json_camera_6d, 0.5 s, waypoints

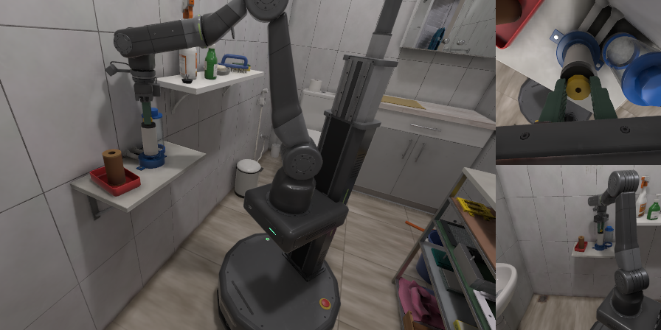R -329 -153 770, -11 87 49, -28 -50 82, 26. Base. Camera 443, 11 -87 -49
{"arm": {"position": [-0.329, -0.153, 0.770], "rotation": [-0.955, 0.045, -0.293, -0.276, -0.497, 0.823], "gripper": 0.026}, "base": [0.000, 0.000, 0.000]}

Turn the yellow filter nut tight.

{"arm": {"position": [-0.329, -0.151, 0.770], "rotation": [-0.962, 0.033, -0.269, -0.249, -0.497, 0.831], "gripper": 0.039}, "base": [0.000, 0.000, 0.000]}
